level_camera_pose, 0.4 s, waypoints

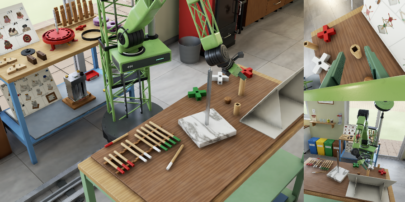R 423 1015 1626, 61 71 36, 50 0 -86, 50. Base. Camera 1972, -2 58 81, 100 4 0
R606754656561571536550500414050 B500500500

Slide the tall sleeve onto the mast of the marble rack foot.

R612770660561571536550500414050
